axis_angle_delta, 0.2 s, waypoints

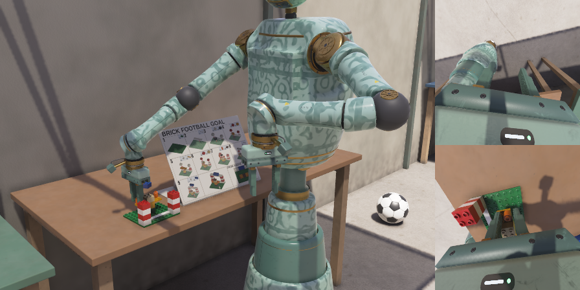R 527 -194 68, -1 1 -100, 30 -95 -1, 26. L 327 322 250, 0 1 -100, 98 -17 0, 51. Base. Camera 923 1257 692, -42 -86 -28, -90 44 -1

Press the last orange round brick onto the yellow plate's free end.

right position: 0.0 0.0 0.9; rotation: 0.26 0.04 0.96 0.6; gripper: 3.4
left position: 0.0 0.0 0.0; rotation: 0.21 0.35 -0.91 0.2
base: 0.0 0.0 0.1
